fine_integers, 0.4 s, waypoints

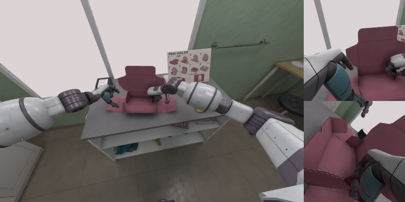R 747 -97 30, 26 -3 -97, 48 87 10, 0, tips 25 43 132, 29 63 134, 8 57 75. L 677 153 153, 16 -50 -85, -98 0 -19, 60, tips 22 -3 153, 21 -113 155, 8 -54 93. Base. Head -8 49. Camera 200 -11 635, 66 -9 -75, -14 -99 0
74741,-9749,3002,7340,27835,559,0,2545,4338,13203,2946,6256,13407,846,5652,7461,67656,15260,15302,19385,-20451,7131,6018,2156,-312,15323,2102,-11325,15480,837,-5415,9273,0,0,0,-1384,8509

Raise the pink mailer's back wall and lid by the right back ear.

74799,-9867,1810,7326,27936,633,0,2575,5825,12557,3024,5150,12708,858,5546,7884,63403,22354,10722,18532,-18517,7453,6047,2159,-320,15326,2160,-11380,15495,868,-5401,9262,1,1,0,-1387,8508
